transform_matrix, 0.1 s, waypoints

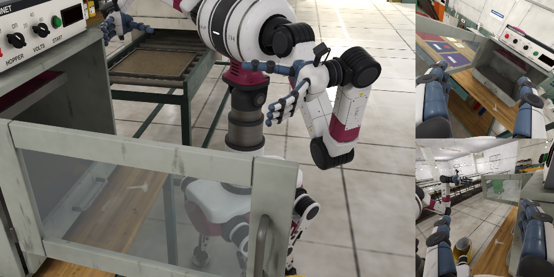R 439 -120 432, 16 98 -7, 99 -16 -3, 126, tips 0 -75 145, 23 74 147, 0 74 147, -23 74 147. L 389 486 433, 95 -30 -11, -24 -89 39, 126, tips 0 76 145, 23 -74 147, 0 -74 147, -23 -74 147. Camera 898 1067 742, -47 -73 -49, -84 54 0
right matrix: 0.040 0.986 0.161 0.439 0.065 -0.164 0.984 -0.120 0.997 -0.028 -0.071 0.432; gripper: 0.126; thumb: 0.000 -0.075 0.145; index: 0.023 0.074 0.147; middle: 0.000 0.074 0.147; ring: -0.023 0.074 0.147
left matrix: 0.215 -0.239 0.947 0.389 0.341 -0.890 -0.302 0.486 0.915 0.388 -0.110 0.433; gripper: 0.126; thumb: 0.000 0.076 0.145; index: 0.023 -0.074 0.147; middle: 0.000 -0.074 0.147; ring: -0.023 -0.074 0.147

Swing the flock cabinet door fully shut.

right matrix: 0.040 0.986 0.161 0.439 0.065 -0.163 0.984 -0.120 0.997 -0.028 -0.071 0.432
left matrix: 0.301 -0.281 0.911 0.424 0.155 -0.928 -0.337 0.526 0.941 0.243 -0.236 0.459
